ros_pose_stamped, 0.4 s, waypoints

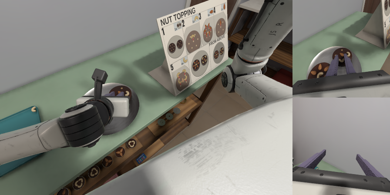R 447 -153 429, 79 61 -7, 61 -79 4, 128. L 451 -65 64, 68 -35 -64, -46 -89 0, 24. Camera 137 -33 443, 54 -26 -80, -44 -90 0
right_pose: {position: {x: 0.4466, y: -0.1529, z: 0.4288}, orientation: {x: -0.688, y: -0.248, z: -0.650, w: 0.207}}
right_gripper: {position: 0.1280}
left_pose: {position: {x: 0.4510, y: -0.0648, z: 0.0640}, orientation: {x: 0.882, y: -0.213, z: 0.409, w: 0.099}}
left_gripper: {position: 0.0236}

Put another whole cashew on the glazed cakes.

right_pose: {position: {x: 0.4466, y: -0.1527, z: 0.4288}, orientation: {x: -0.689, y: -0.246, z: -0.650, w: 0.206}}
left_pose: {position: {x: 0.4513, y: -0.0644, z: 0.0579}, orientation: {x: 0.881, y: -0.212, z: 0.410, w: 0.099}}
left_gripper: {position: 0.0386}
